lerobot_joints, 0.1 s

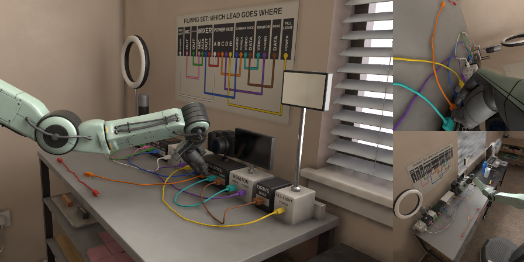R joints 17 52 50 47 -89 -121, 830 -64 851, 55 7 -83, -13 99 0, 4, tips 17 40 148, 22 72 150, 8 54 76, -14 52 67. Torso joints 524. Base. Camera 332 -1006 1217, 44 87 -22, 89 -45 3
{"j1.pos": 17.0, "j2.pos": 51.7, "j3.pos": 50.3, "j4.pos": 47.2, "j5.pos": -89.0, "j6.pos": -121.1, "grip.pos": 3, "thumb_x.pos": 17.4, "thumb_y.pos": 40.4, "thumb_z.pos": 148.4, "index_x.pos": 21.5, "index_y.pos": 72.1, "index_z.pos": 149.9, "middle_x.pos": 8.4, "middle_y.pos": 54.5, "middle_z.pos": 75.7, "ring_x.pos": -14.2, "ring_y.pos": 51.8, "ring_z.pos": 67.4, "t1.pos": 524.1, "forward.pos": 0.0, "left.pos": 0.0, "turn_left.pos": 0.0}

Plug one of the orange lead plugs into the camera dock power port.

{"j1.pos": 17.3, "j2.pos": 50.5, "j3.pos": 54.2, "j4.pos": 47.3, "j5.pos": -91.0, "j6.pos": -119.3, "grip.pos": 5, "thumb_x.pos": 18.5, "thumb_y.pos": 38.8, "thumb_z.pos": 148.4, "index_x.pos": 21.5, "index_y.pos": 72.7, "index_z.pos": 149.9, "middle_x.pos": 8.4, "middle_y.pos": 54.0, "middle_z.pos": 79.7, "ring_x.pos": -13.7, "ring_y.pos": 49.8, "ring_z.pos": 72.4, "t1.pos": 524.1, "forward.pos": 0.2, "left.pos": 0.0, "turn_left.pos": 0.0}
